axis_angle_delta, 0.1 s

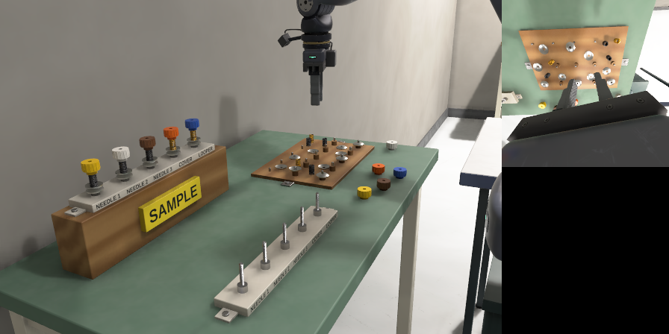R 590 -138 153, 0 -1 -100, 26 -97 1, 35. Base. Camera 123 930 410, 50 -80 -35, -86 -51 -5

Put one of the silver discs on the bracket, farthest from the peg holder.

position: -1.2 -2.3 -3.4; rotation: -0.01 0.06 -1.00 1.0
base: 0.0 0.0 0.0
